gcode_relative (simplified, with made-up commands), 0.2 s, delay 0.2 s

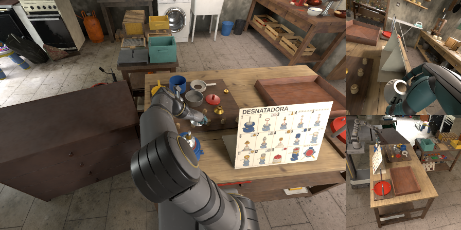R 436 3 214, 37 -23 -90, -51 -86 1, 38, tips 13 5 105, 13 75 106, 5 37 60. Base. Head -6 49. Camera 17 152 741, 66 -7 -75, -10 -99 0

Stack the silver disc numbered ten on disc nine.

G91 G1 X-5.7 Y5.3 Z-11.4 A0.2 B0.0 C0.4 S37.3
